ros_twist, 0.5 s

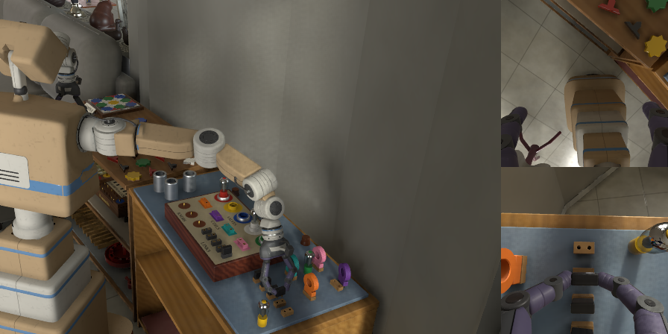R -100 -842 71, -29 -26 -92, -67 75 0, 23, tips 0 -20 145, 0 20 146. L 404 69 255, 0 0 -100, 0 -100 0, 126, tips 0 75 146, 0 -74 147. Base. Camera -1322 -980 1079, 87 18 -46, 23 -97 6

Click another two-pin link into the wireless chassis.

right_twist: {linear: {x: 0.089, y: 0.143, z: 0.111}, angular: {x: -0.06, y: 0.04, z: 0.01}}
right_gripper: {position: 0.008}
right_thumb: {thumb_x: 0.000, thumb_y: 0.000, thumb_z: 0.000}
right_index: {index_x: 0.000, index_y: 0.000, index_z: 0.000}
left_twist: {linear: {x: 0.000, y: 0.000, z: 0.000}, angular: {x: 0.00, y: 0.00, z: 0.00}}
left_gripper: {position: 0.126}
left_thumb: {thumb_x: 0.000, thumb_y: 0.000, thumb_z: 0.000}
left_index: {index_x: 0.000, index_y: 0.000, index_z: 0.000}
cmd_vel: {linear: {x: 0.000, y: 0.000}, angular: {z: 0.000}}
